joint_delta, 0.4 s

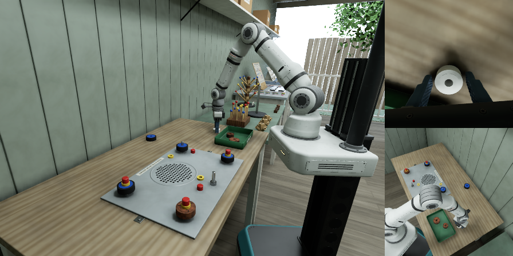R joints 44 42 113 0 26 -44, 410 -338 11, -1 0 -100, 0 -100 0, 56. Torso joints 555. Base. Camera 525 928 448, 3 -95 -32, -100 -3 2

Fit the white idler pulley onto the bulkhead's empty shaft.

R500500500500500500474 B500500500
